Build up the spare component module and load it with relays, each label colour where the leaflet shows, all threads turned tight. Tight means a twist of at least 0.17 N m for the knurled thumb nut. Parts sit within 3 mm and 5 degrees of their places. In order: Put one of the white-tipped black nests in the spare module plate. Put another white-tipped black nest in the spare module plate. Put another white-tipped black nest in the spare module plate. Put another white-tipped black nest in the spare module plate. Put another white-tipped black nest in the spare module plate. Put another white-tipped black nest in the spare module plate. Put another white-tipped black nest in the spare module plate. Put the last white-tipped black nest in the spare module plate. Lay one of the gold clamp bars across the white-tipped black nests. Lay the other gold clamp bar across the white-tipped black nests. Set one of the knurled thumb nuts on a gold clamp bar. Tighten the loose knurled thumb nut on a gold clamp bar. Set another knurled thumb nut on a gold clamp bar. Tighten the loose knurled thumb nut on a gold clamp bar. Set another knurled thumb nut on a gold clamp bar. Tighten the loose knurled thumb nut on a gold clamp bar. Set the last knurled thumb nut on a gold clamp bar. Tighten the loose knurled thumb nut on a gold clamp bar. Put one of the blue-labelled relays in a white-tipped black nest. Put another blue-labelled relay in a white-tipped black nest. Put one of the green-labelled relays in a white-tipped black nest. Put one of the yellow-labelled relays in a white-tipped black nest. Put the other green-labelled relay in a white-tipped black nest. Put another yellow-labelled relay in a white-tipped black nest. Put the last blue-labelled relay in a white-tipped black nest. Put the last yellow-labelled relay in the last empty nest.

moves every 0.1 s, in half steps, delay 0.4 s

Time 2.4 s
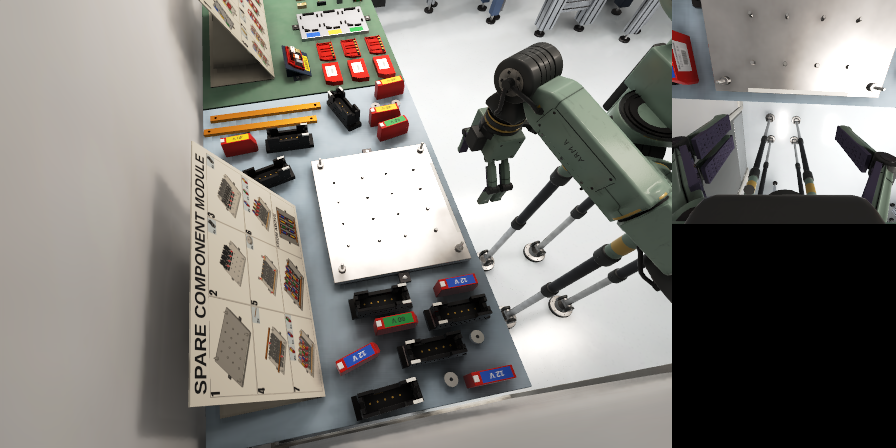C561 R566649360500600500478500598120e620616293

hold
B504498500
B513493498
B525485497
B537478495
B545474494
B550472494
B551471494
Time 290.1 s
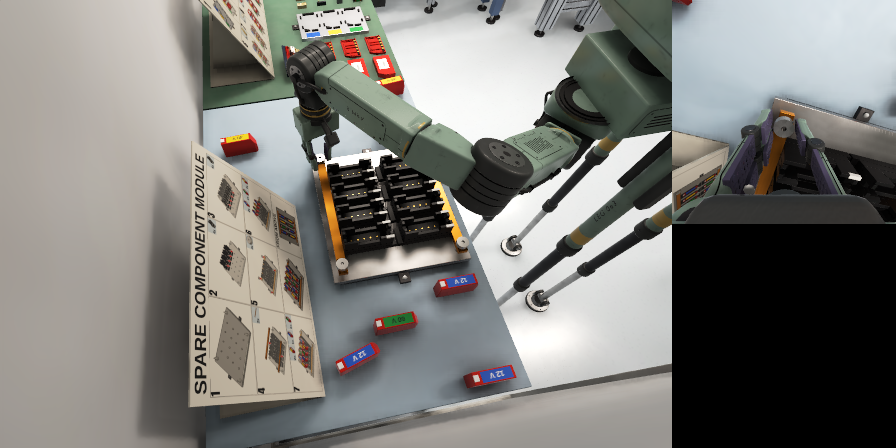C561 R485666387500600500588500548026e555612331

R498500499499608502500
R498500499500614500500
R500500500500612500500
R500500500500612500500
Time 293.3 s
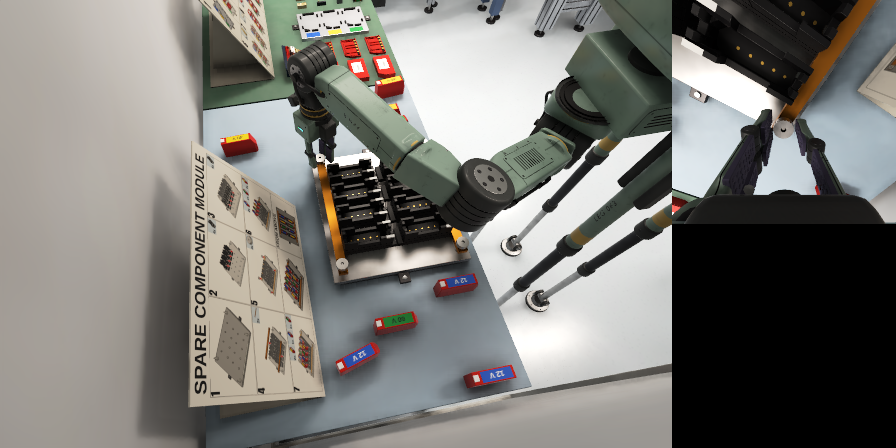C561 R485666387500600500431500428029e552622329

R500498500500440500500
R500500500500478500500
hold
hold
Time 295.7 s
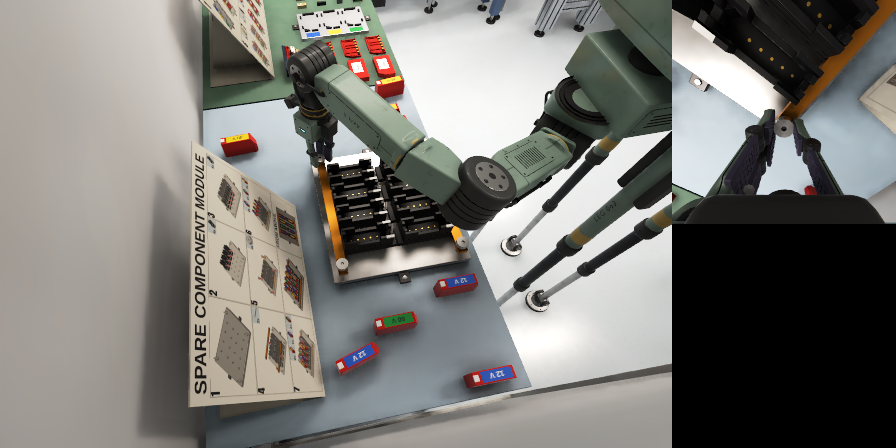C561 R485666387499600500430500429022e552621329

R501500496500544500500
R501500496500550500500
R501500498498548499500
R501498498498530499500
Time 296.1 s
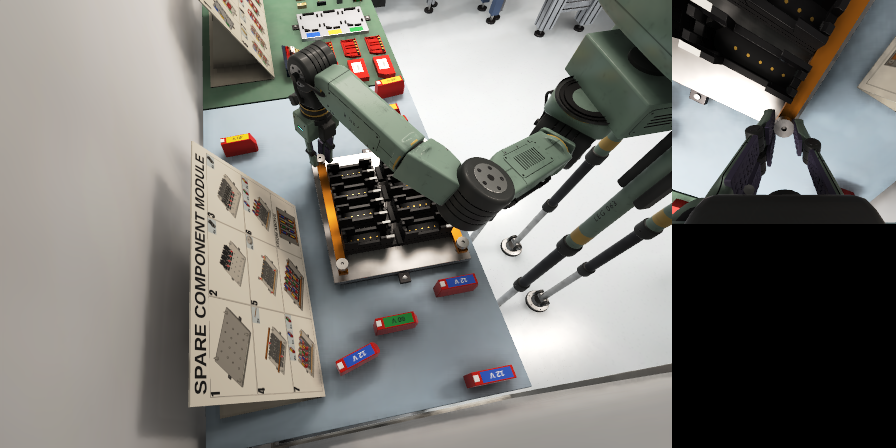C561 R485666387500600500422499438022e552622329

hold
hold
R500500500500502500510
R502504501500502500509
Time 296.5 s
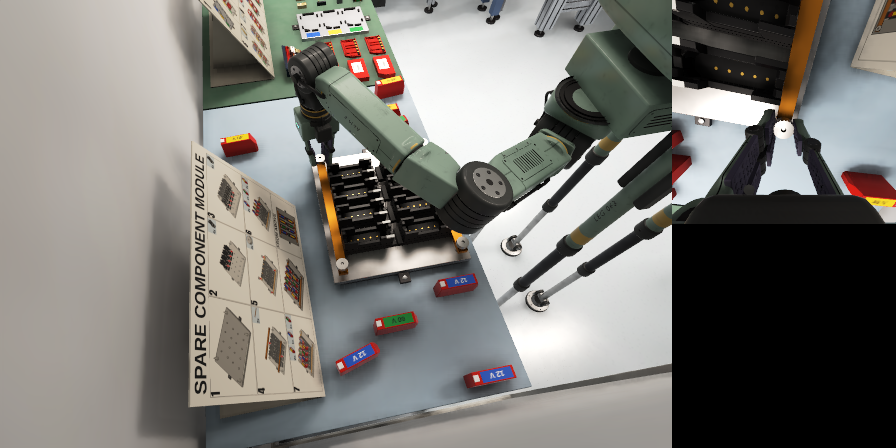C561 R485666387499600500407499462022e551624328

hold
hold
hold
hold
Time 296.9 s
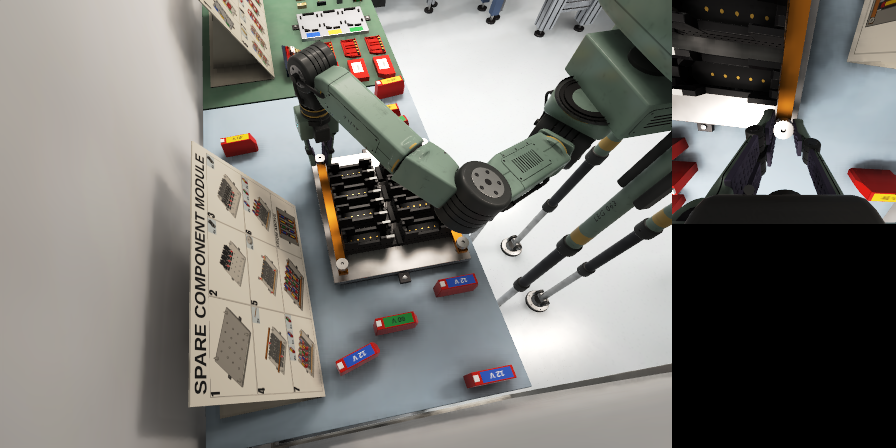C561 R485666387500600499405500470022e551624329

hold
R500466500
R504436493500496500505
R527432471500484500500
R551450442500470500500
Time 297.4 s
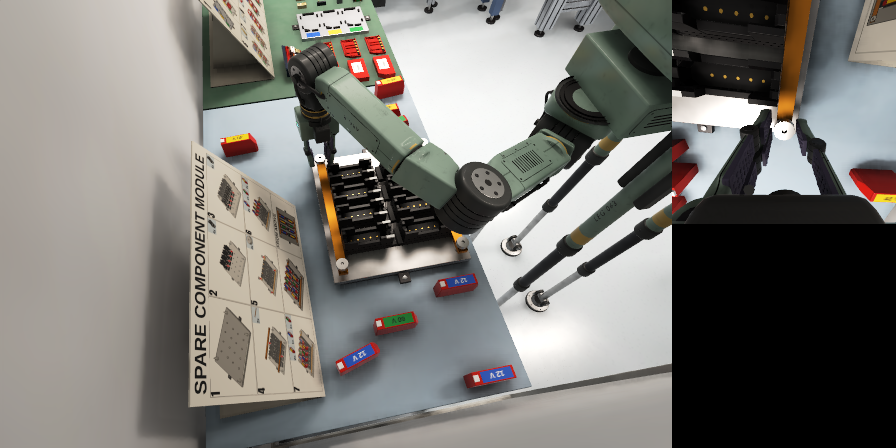C561 R485667387500600499404499471031e551624328

R569472422500460500500
R577492414501454498496
R583500410501452498500
R584500406501452498500
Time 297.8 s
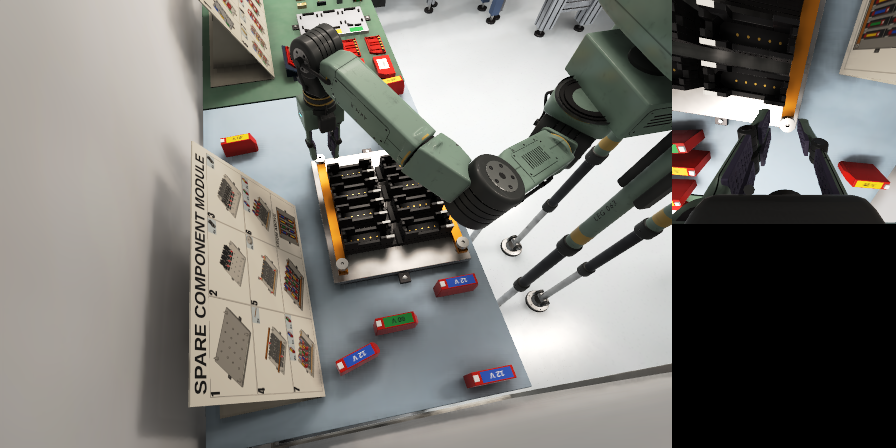C561 R489655383499600499407499463036e554619328

R584498408501452498500
R582500412501452498500
R583502410501452498500
R584500406501450498500
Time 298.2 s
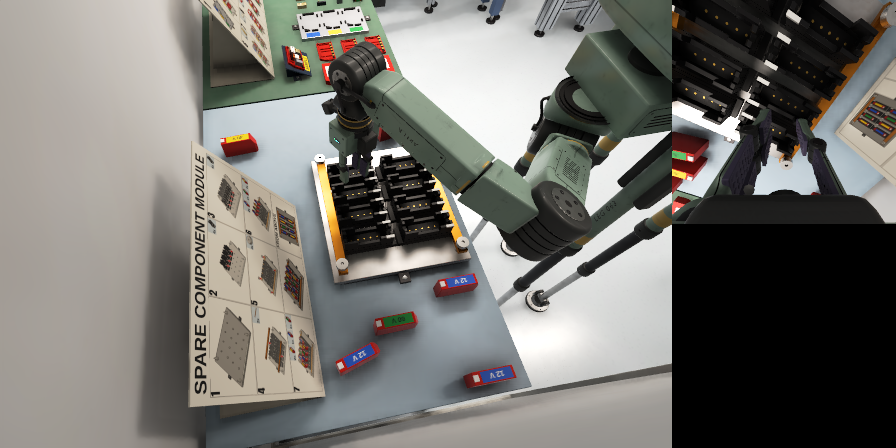C561 R506653364499600500425499434032e572616313

R581500409501452498500
R583500410501450498500
R584500408499450498500
R581500409499452498500
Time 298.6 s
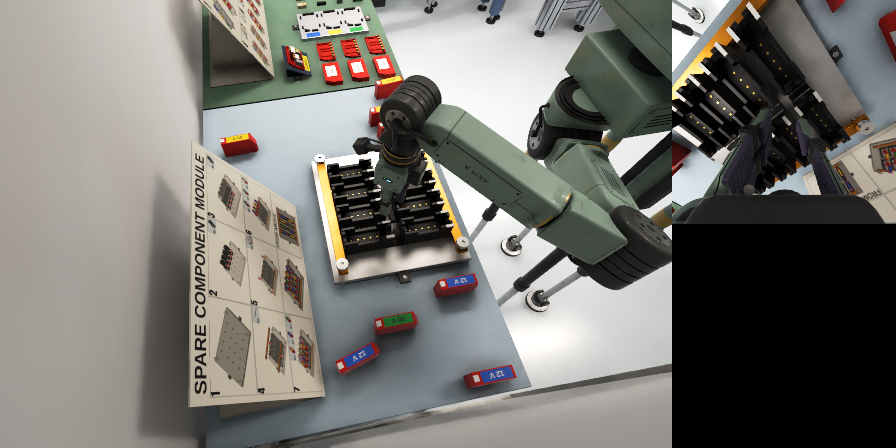C561 R524653344499600500454500411032e597616302

R578504413501454498500e611482520
R572512419500458500500e601480526
R552528443498470499500
R527542471499486498500
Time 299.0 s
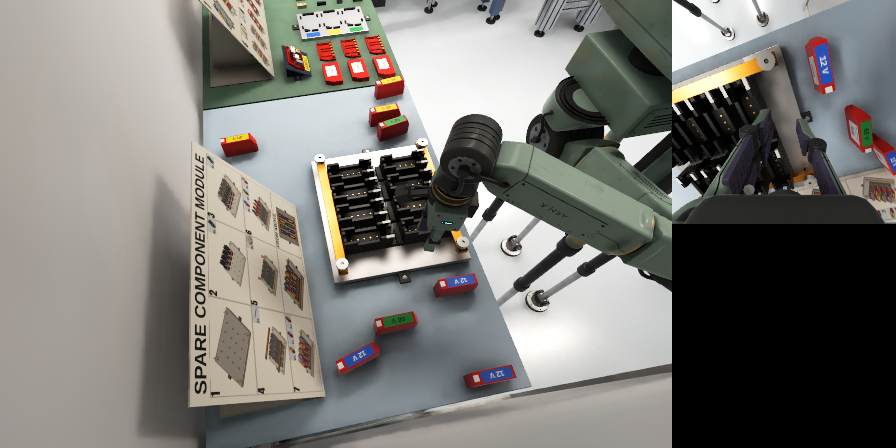C561 R542653324500600500490500401032e622618299

R509530490499494498500
R501508498500498500500
R500500500
hold
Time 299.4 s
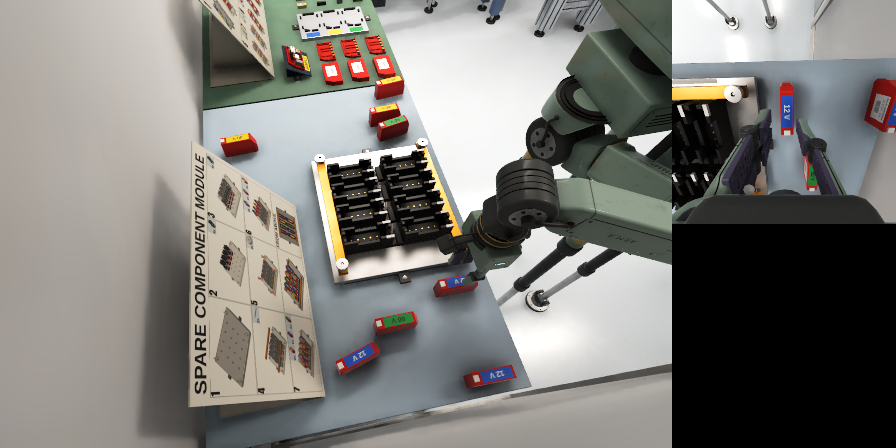C561 R556657310500600500516500401032e643617302

hold
hold
R499522502
R499546502
R499552502
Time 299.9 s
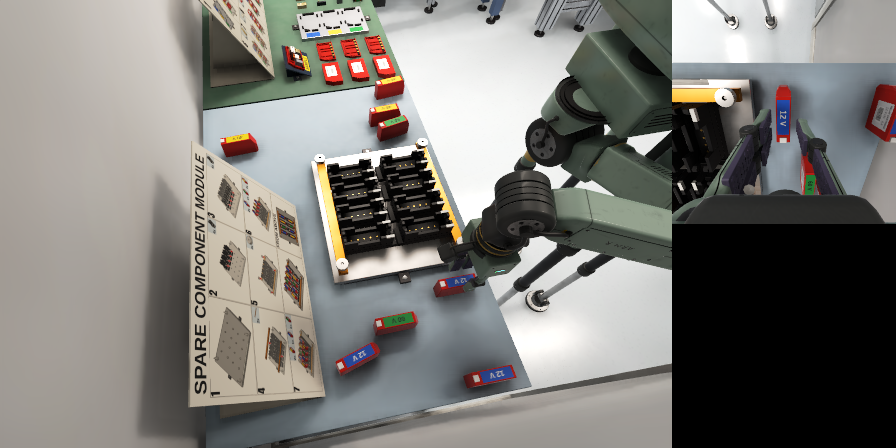C561 R556660309500600500518500402032e644619302

R500542500
R502526501
hold
hold
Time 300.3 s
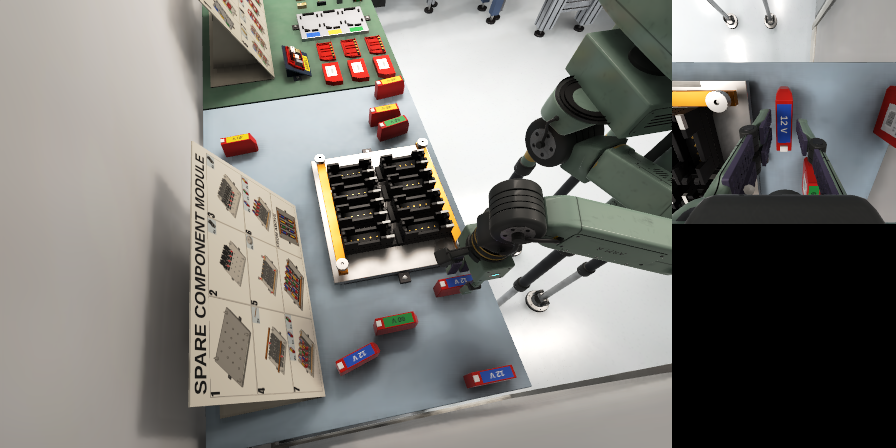C561 R556666309500600500518500402032e645621301

R500500500498500499481
hold
hold
hold
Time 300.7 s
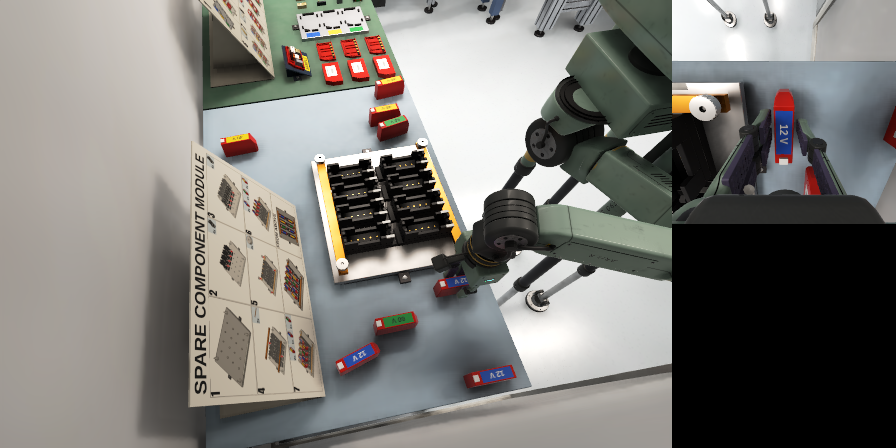C561 R556670309500600500518500402032e645624301

hold
hold
hold
hold
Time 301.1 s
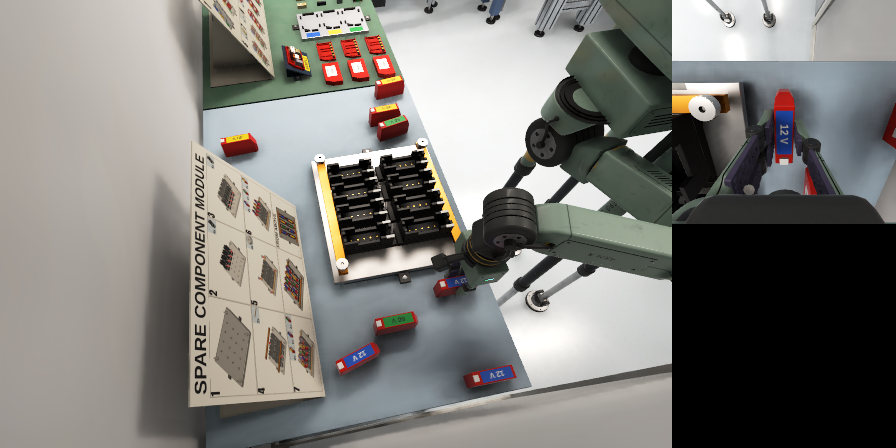C561 R556670309500600499518499402021e645623301

hold
hold
R498464501
R488432507
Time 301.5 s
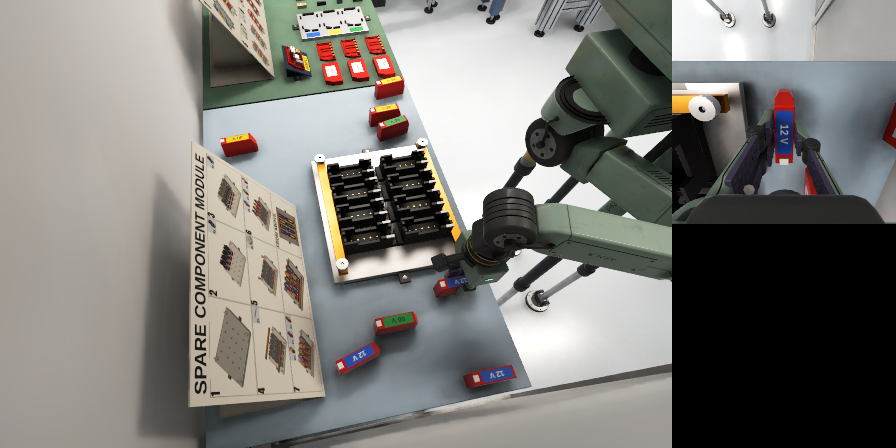C561 R556670309500600499518499402021e645623301

R460428522
R430440540
R408452550
R401460554e389474501
R398466557e382496498
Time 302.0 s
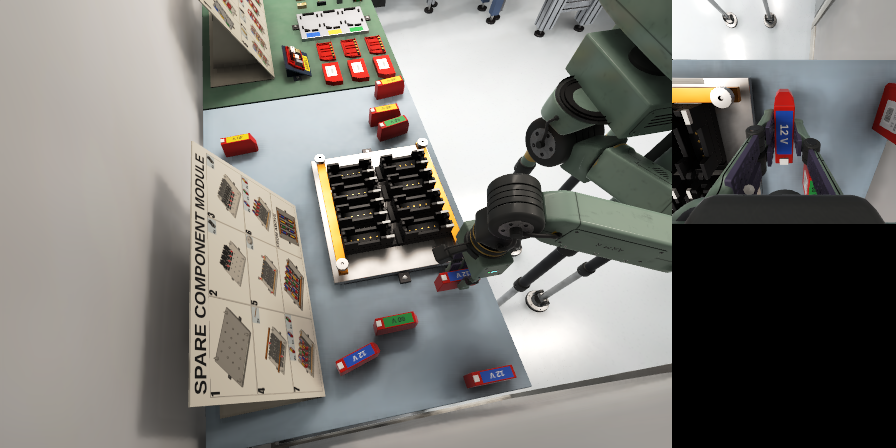C561 R554661310500600499518499402021e643620301

R397468559e381494509
R399472558
R407480552
R438508534
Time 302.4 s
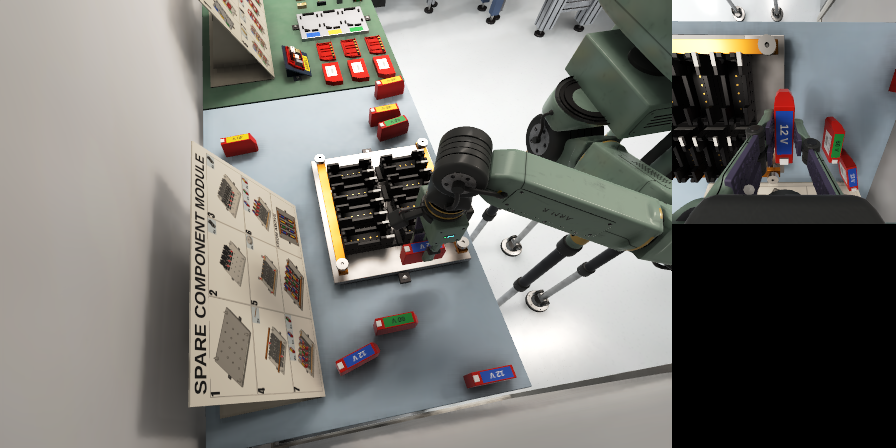C561 R534651321501600499518499402021e622611301

R468532516
R491526503
hold
R500500500
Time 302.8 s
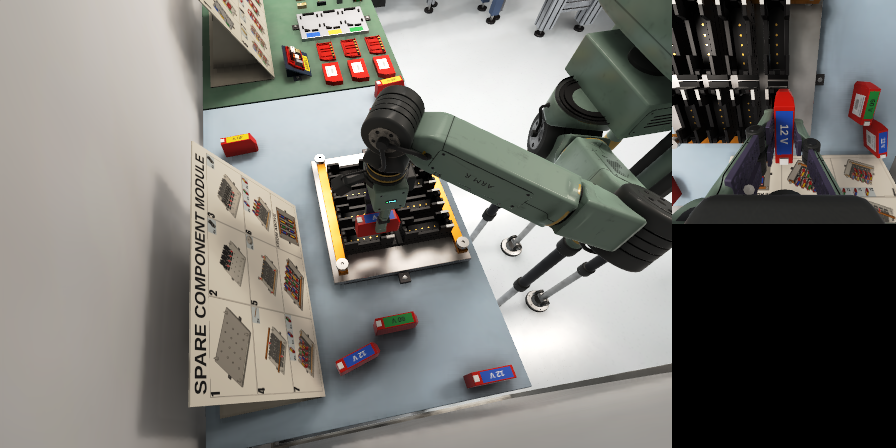C561 R515646332501600499518499402021e597608306

hold
hold
hold
R498510499502498501500
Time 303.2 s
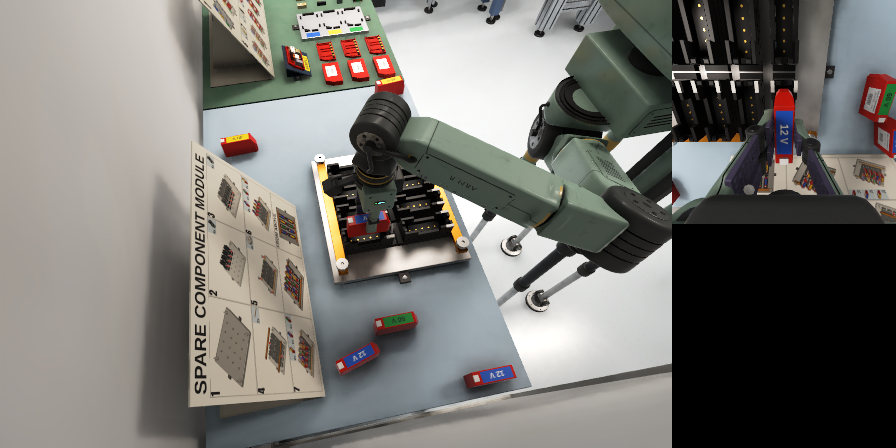C561 R511650334500600499518499402021e594610306

R496522499
R499530498
R500530500
R500532500
R502530501
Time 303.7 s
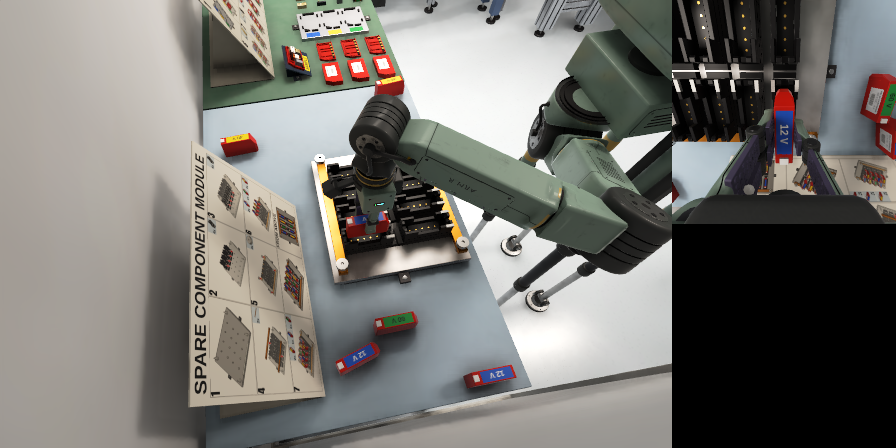C561 R510652334500600500519500402021e594610306

R502518501
hold
hold
R500502500500500500510
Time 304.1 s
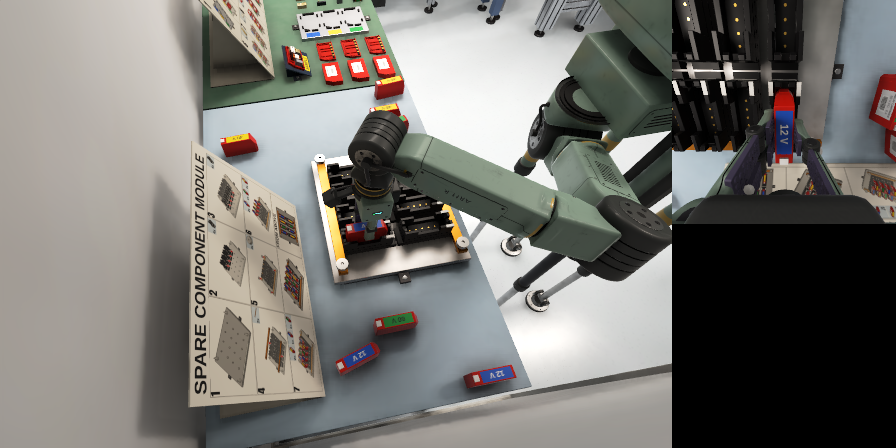C561 R511658334500600500518500402021e594613304

R500500500500500500508
hold
hold
hold
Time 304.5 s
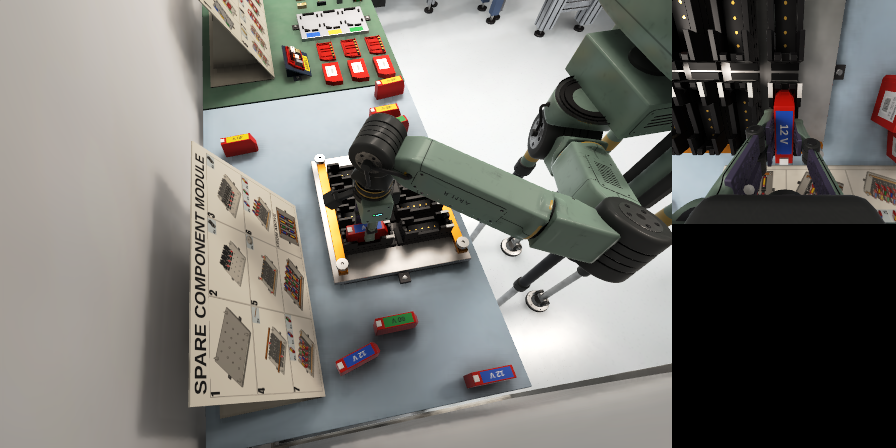C561 R511659334500600500518500402021e594614304

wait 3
R501464498500500500506
R507432490
R532438462498500499500
R556464429496500499500
